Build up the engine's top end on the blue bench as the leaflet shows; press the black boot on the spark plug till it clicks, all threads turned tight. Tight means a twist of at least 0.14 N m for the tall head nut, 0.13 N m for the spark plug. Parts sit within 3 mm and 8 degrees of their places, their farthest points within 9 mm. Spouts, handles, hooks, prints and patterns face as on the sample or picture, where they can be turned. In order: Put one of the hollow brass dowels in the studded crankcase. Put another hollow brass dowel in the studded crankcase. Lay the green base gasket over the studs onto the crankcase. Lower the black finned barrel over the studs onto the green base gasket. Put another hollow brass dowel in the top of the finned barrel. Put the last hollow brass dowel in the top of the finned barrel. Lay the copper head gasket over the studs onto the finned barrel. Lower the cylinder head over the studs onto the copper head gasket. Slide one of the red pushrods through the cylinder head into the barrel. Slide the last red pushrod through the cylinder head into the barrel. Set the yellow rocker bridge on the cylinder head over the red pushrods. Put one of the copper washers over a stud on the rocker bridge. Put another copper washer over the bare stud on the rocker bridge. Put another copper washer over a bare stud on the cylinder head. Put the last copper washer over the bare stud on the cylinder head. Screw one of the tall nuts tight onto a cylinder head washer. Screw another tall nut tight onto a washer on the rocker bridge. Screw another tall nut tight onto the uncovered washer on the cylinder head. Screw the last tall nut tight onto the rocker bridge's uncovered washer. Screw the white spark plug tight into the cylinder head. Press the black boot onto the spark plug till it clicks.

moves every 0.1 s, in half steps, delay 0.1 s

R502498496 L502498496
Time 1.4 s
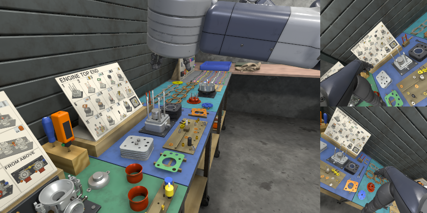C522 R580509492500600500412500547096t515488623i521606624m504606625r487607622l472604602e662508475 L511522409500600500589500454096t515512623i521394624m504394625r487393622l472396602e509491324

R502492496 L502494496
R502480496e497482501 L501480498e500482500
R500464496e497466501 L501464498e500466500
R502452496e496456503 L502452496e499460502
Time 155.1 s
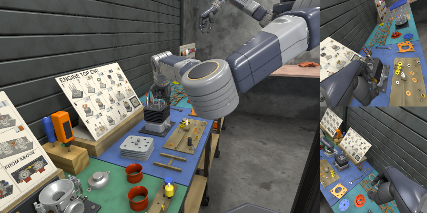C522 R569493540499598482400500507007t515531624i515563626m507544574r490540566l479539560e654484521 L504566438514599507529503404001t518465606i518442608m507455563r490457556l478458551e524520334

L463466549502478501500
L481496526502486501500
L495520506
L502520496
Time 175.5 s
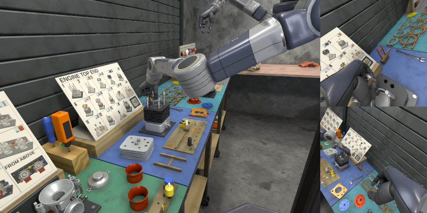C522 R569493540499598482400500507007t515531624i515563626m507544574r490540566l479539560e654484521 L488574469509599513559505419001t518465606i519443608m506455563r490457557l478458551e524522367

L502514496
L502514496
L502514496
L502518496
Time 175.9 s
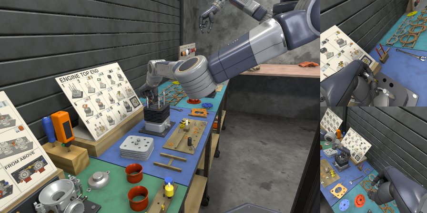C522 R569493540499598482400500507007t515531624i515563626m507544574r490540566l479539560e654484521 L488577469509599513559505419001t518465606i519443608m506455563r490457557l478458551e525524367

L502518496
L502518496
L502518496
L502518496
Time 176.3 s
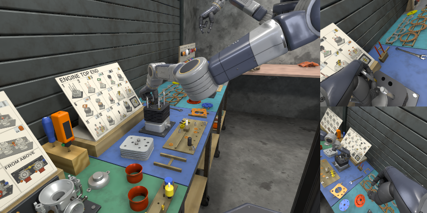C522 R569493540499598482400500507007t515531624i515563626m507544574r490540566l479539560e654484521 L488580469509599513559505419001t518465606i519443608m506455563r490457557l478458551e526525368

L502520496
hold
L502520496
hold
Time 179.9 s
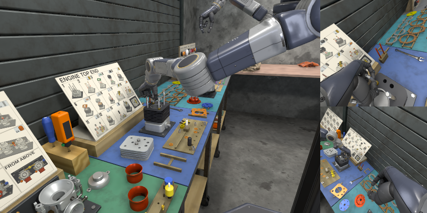C522 R569493540499598482400500507007t515531624i515563626m507544574r490540566l479539560e654484521 L488576470513599511559501419000t518464605i522446607m507456565r490460558l479460553e524522369

L501532494i499508496m500499498r499499499l500499499
L501530494
L501528494
L501530494r500499499l500499499
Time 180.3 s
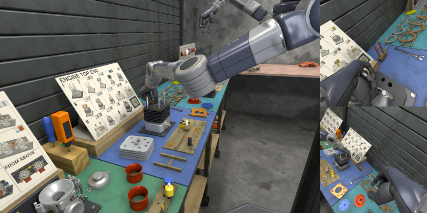C522 R569493540499598482400500507007t515531624i515563626m507544574r490540566l479539560e654484521 L488580470513598511559501419000t518464604i522446607m507455563r490458557l478459552e525523370

L501536494
L500544496
L500548496
L500548496
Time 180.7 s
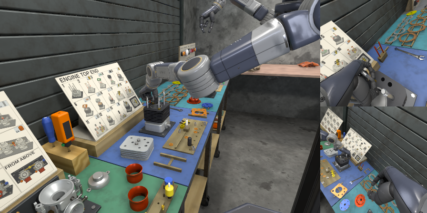C522 R570493539499598483400500507007t515531624i515563626m507544574r490540566l479539560e653484521 L488580470513598512559503419000t518464603i522445605m507455563r490458556l478458551e526524371

hold
hold
L500524496t500496500i498505499
L500502496t500500501i500501500
L500500496t500502500i500499500e495492497
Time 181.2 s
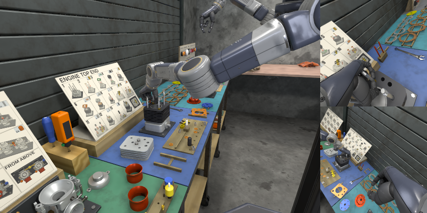C522 R570493539499598482400500507007t515531624i515563626m507544574r490540566l479539560e653484521 L488580470513598512559502419000t518464603i522445606m507455563r490458556l478458551e526524370

L500500496t501504500i502497499
Lt500503500
Li501496500m500500501
Lt500502500i499497501m500501503r500501502l500501501
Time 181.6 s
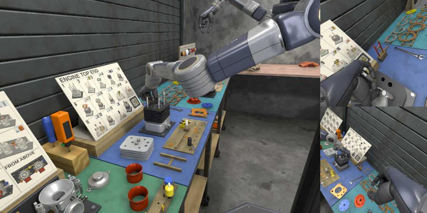C522 R568493540499598482400500507007t515531624i515563626m507544574r490540566l479539560e653484521 L488580470514599510559500419003t518467603i523443605m507455563r490458556l478458551e525523370

Lt499501502i497496502m500501506r500503503l501503503
Li496497502m500501507r500501506l500501504
Rt500496501i500506501 Lm500500506r500501504l500501503
Rt500483502i499520502 Lt500500501i498498501m500500505r500500503l500499504
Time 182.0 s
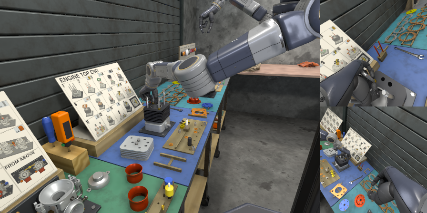C522 R569493540499598482400500507007t515531624i515563626m507544574r490540566l479539560e654484521 L488580470514599510559500419006t518469605i520439607m507457569r490460559l478460553e525523370

Rt500468501i499534500 Lr500500502l501501504
Rt500463498i500534498 Lm500500502r500500502l501501504
Rt500471496i501524496 Li499500500r500500502
Lr500500502
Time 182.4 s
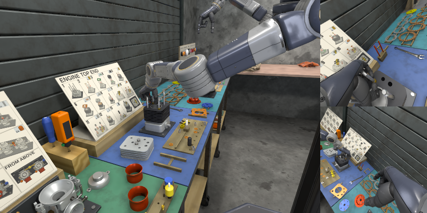C522 R569493540499598482400500507051t515503626i514594627m507544574r490540566l479539560e654484521 L488580470514599510559500419007t517469606i519437608m507457573r490460563l479461558e525523370

Lt500501500r500500502
Lr500500502
hold
hold
hold
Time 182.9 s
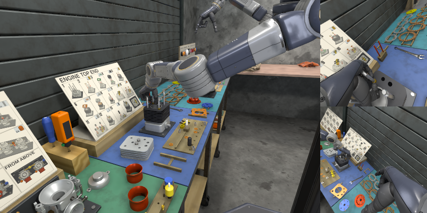C522 R569493540499598482400500507072t515487623i515605624m507544574r490540566l479539560e654484521 L488580470514599510559500419008t517469606i518437608m507457574r490460566l479461559e525523370

Re503484499
Re512470494
Re519462489 L502498496
Re517462488
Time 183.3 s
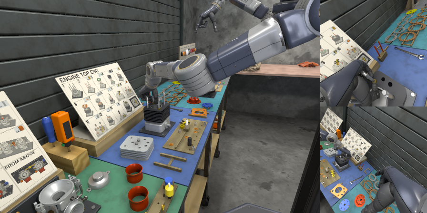C522 R569493540499598482400500507072t515487623i515605624m507544574r490540566l479539560e655481520 L488580470514599510559500419008t517470606i518437608m507457574r490460566l479461559e525523370

hold
hold
hold
hold
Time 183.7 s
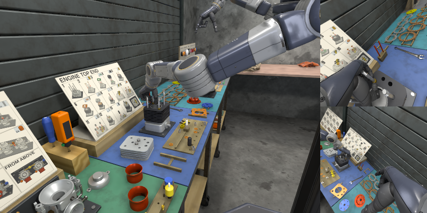C522 R569493540499598482400500507072t515487623i515605624m507544574r490540566l479539560e658476518 L488580469514599510559500419008t517470606i518437608m507457574r490460566l479461559e525523370

hold
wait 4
R495516482501508498500t500512502i500488502 L501476498
R490534466503518499500t501517501i500482498 L502450496
R485552453504526497500t500517497i500484496e528504489 L502430496
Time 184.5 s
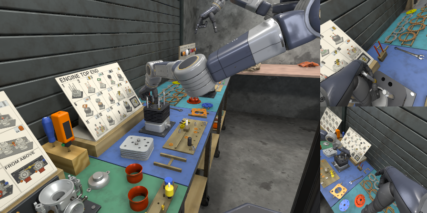C522 R568495539499598482400501510069t515489623i515603624m507544574r490540566l479539560e659477518 L488578470514599510559500419008t517470606i518437608m507457574r490460566l479461559e525522369

R479564441504532497500t500512492i500487488e526498488 L503422495
R477572436504536497500t501513484i501489485e519492489 L501420485
R475574437504538497500t501510486i501490488e505482494 L499426471
R476574440504538497500t500505491i500497493 L495444440501498498500
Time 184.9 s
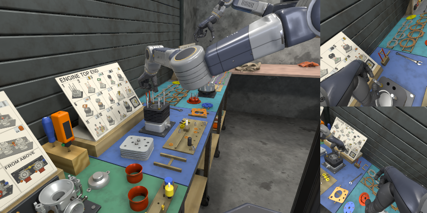C522 R564509527498599485406502533037t516510617i516581614m507544574r490540566l479539560e665477515 L488562468513599510559500419008t517470606i518437608m507457574r490460566l479461559e521516367

R477576440504536497500t499501498i499502500 L492460410501496498500e491500421
R480578448504536497500t500507498i501495498m500500499r500500499l500500499 L493468395500496500500e497502410
R485580457504538497500t500502499i500498500m499500500r499500500l501500500 L494468393500496500500e503502410
R490582471504536497500t500504500i501494498m500500499r500500499l500500499 L495470394
